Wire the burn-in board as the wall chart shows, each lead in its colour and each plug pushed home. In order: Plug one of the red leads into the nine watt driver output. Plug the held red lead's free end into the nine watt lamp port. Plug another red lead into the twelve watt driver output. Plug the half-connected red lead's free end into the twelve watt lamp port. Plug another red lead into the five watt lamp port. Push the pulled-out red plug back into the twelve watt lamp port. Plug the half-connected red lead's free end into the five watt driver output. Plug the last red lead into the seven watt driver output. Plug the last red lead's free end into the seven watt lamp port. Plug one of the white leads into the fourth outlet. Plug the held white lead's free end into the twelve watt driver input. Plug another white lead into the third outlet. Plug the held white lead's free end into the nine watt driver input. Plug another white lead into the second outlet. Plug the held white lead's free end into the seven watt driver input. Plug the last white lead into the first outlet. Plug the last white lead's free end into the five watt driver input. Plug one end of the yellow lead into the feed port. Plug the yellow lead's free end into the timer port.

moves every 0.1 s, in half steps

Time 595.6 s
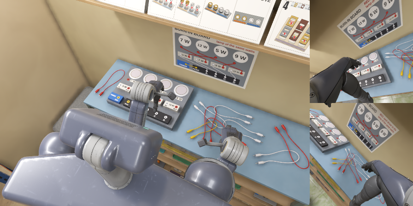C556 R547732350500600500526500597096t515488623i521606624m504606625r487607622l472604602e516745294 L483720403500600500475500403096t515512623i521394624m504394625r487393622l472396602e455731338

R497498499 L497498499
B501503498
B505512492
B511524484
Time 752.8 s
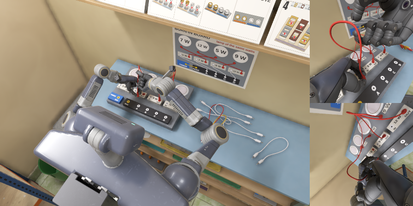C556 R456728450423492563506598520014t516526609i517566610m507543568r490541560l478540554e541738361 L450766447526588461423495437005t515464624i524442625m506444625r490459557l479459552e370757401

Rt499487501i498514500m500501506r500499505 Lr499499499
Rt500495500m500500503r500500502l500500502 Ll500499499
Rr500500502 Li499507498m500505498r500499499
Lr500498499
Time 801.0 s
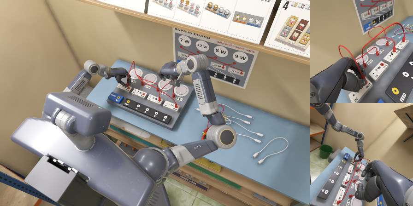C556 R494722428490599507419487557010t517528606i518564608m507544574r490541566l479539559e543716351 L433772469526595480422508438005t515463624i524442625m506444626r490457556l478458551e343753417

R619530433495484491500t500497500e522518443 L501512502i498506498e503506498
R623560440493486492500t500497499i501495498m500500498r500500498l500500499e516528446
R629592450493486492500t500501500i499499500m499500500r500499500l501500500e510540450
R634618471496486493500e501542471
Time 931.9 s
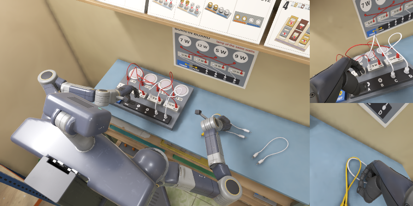C556 R559798401500600501578499563000t518538607i519552608m506543574r490540566l478539560e543740305 L448761433531595501463513408026t515474625i524432625m506433625r490460566l479461559e350717437

Rt501503498i501496498m500500499
Rt501506496i501494496m500500497r500500497l501501498
Rt501509496i502492496
Rm500500497l501501497
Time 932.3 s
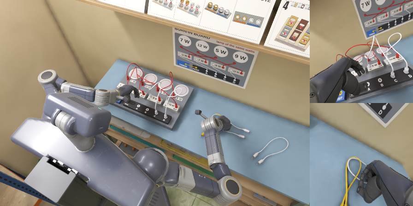C556 R560798401500600500578499563000t518538607i520552608m506543572r490540564l479540558e543740305 L449760433531595501463513408026t515474625i524432625m506433625r490460566l479461559e350717437

Rt500508496m500500497r500500497
Ri497494496m500500497l500500498
Rm500500497r500500497l500500498
Rm500500497r500501497l500500498
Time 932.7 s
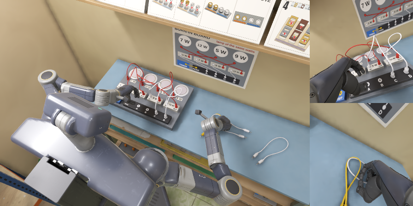C556 R560798401500600501577500563000t519538607i522551608m506544569r490540561l479540556e543740305 L449760433531595501463513408026t515474625i524432625m506433625r490460566l479461559e350717437

Ri500493496m500500497l500501498
Rm500500497r500501497l500501498
Rm500500497l500501498
R498502497m500501498r500501498l500501498 Lt500499500i500501500m500501500
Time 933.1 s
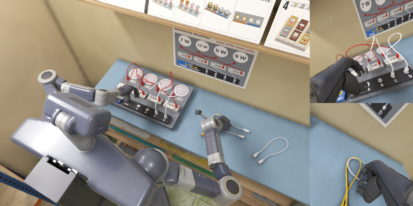C556 R559798401500600501577499563000t518538607i521551608m507544565r490541557l478541553e543740305 L449760433531595501463513408026t515474625i524432625m506433625r490460566l479461559e350717437

R503492493m500501498 Lt500495499m500502499
R513482490m500501499r500501499 Lt500499500m500501500
R531478481r500502499 L495496491497506499500
R548480471 L490494483493514497500
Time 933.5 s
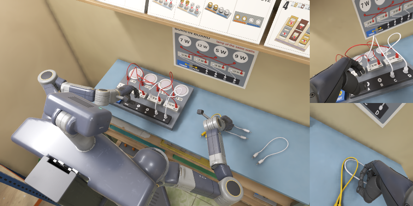C556 R563796399500600500577500563000t518538607i521551608m506545563r490542556l478542551e544738303 L448760432531595500462512408023t515472624i524433625m506434625r490460566l479461559e349717436

R555468467e503470470 L486488464487526494500
R551448469502498499500e506458471 L488484444480540491500
R535422477502492496500e505454474 L505482431478548487500
R516400488504486495500e505448474 L531482423478550487500
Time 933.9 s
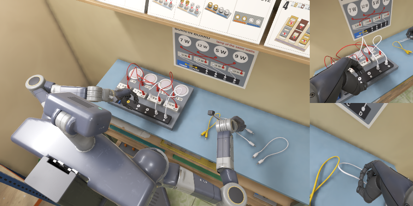C556 R574784393501600501576498565000t518538607i521551608m506545563r490543556l478542551e544730296 L447757420533592479438504421024t515473624i524433625m506434625r490460566l479461559e337716429

R502388496509478492500e501448471 L559486427480540491500
R493384500512470488500e495452465 L582492434484528493500
R482380501516460488500e489464462 L594498439492516495500
R473380505522450487500e484478463 L595500440
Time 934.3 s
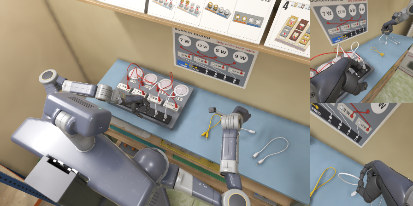C556 R573759393508599511558486580000t518538607i521551608m506545563r490543556l478542551e543719288 L464755405531587461422500438024t515473624i524433625m506434625r490460566l479461559e355718439

R463380508527442486500 L593498442
R453380512532436488500 L594498443e646502522
R448380515535432493500 L594500446e640494507
R448382518536430497500 L590500448e627496494
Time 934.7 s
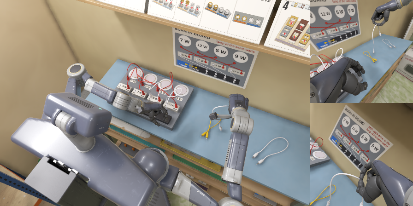C556 R563732397505593537513463592000t519538607i521551608m506545563r490543556l478542551e541722284 L486755392531587461422500438024t515473624i524433625m506434625r490460566l479461559e388718445

R447386520533432501500 L578498455
R445394521531438505500 L562498463
R443416522525448506500 L537500476
R447438520519458508500e518500561 L516498488
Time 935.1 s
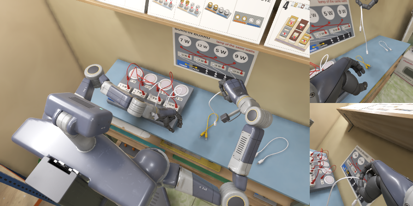C556 R551709402482582555474443578000t519538607i521551608m506545563r490543556l478542551e546727298 L501755384531587461422500437024t515473624i524433625m506434625r490460566l479461559e406718441

R455464518514466508500e512500547 L504498495
R464484514510474505500
R476496510505484504500
R484500505
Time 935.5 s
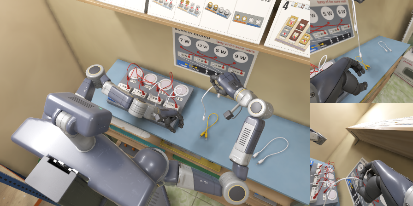C556 R543703406468577556462436567000t519538607i521551608m506545563r490543556l478542551e547727306 L501755384531587461422500437024t515473624i524433625m506434625r490460566l479461559e408718441

R492498502500498500500
R496498500
hold
hold
